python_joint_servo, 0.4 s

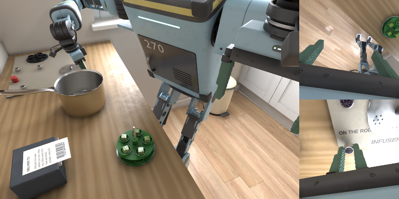R joints 100 91 -94 138 -92 84 -118, 256 -371 39, -20 5 -98, -27 -96 0, 21. L joints 23 122 19 121 127 -88 36, 343 369 303, 0 0 -100, 0 -100 0, 110. Torso joints 441. Base. Camera 626 392 506, -57 -52 -64, -67 74 -1
right.servo_j([1.744, 1.587, -1.641, 2.404, -1.597, 1.472, -2.059])
right.gripper.move(0.021)
left.servo_j([0.404, 2.125, 0.334, 2.113, 2.214, -1.544, 0.628])
left.gripper.move(0.110)
torso.move(0.441)
base.move(0.000, 0.000, 0.000)

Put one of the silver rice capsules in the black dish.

right.servo_j([1.859, 1.717, -1.624, 2.304, -1.495, 1.562, -2.185])
right.gripper.move(0.020)
left.servo_j([0.408, 2.128, 0.337, 2.110, 2.217, -1.547, 0.628])
torso.move(0.440)
